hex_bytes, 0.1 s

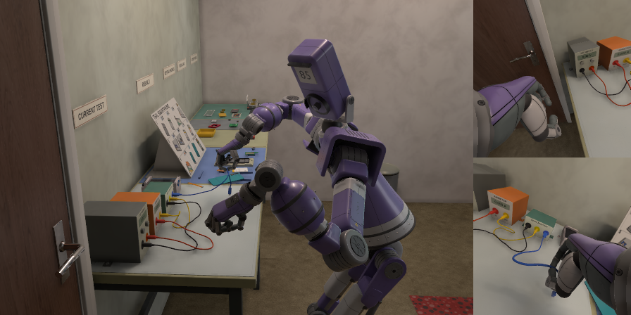R -53 604 1766, -3 98 -18, -98 0 18, 0, tips 18 38 106, 19 52 108, 6 45 63, -10 43 56. L -41 565 1140, -5 96 28, 98 0 17, 12, tips 17 -28 107, 17 -66 107, 6 -44 74, -10 -40 66. Base. Camera 1667, -1 29 96, 100 2 0

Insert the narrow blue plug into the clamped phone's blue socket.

8367E587C80B8047B6FFF800800800800800800800800800800800800800800800800800800E02800800800800800800800800800800800800800800800
